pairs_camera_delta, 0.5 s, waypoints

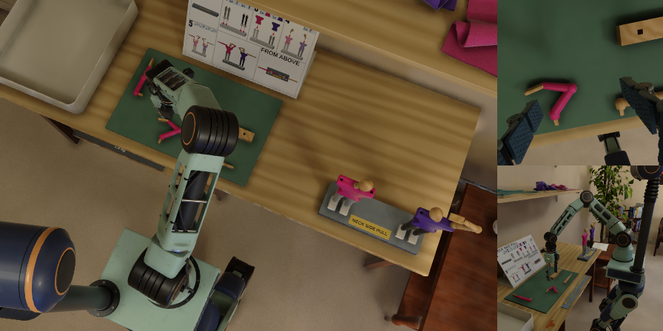R -207 -143 1463, 3 28 96, 94 31 -12, 100. Base. Camera 1481, 0 -27 -96

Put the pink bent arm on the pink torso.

position x=-47 y=-4 z=+44 rotation rx=+0.2 ry=+0.7 rz=+8.7
